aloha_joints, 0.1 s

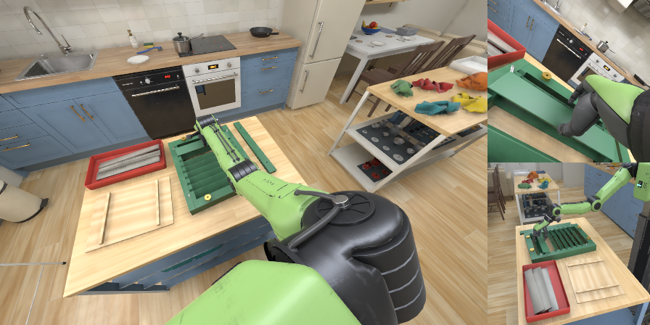R joints 46 5 51 -55 5, 740 -220 66, 9 -1 -100, 99 -13 9, 32, tips 15 15 124, 15 79 125, 6 43 74, -10 40 66. Torso joints 766. Base. Head -35 52. Camera 112 -43 664, 51 -35 -79, -57 -82 0
[0.798, 0.090, 0.897, -0.959, 0.090, 0.33, 0.015, 0.015, 0.124, 0.015, 0.079, 0.125, 0.006, 0.043, 0.074, -0.010, 0.040, 0.066, 0.766, 0.000, 0.000, 0.000, -0.609, 0.906]

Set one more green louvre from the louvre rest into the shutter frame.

[0.708, 0.093, 1.020, -0.898, 0.106, 0.33, 0.015, 0.014, 0.125, 0.015, 0.079, 0.126, 0.006, 0.043, 0.074, -0.010, 0.040, 0.066, 0.766, 0.000, 0.000, 0.000, -0.608, 0.906]
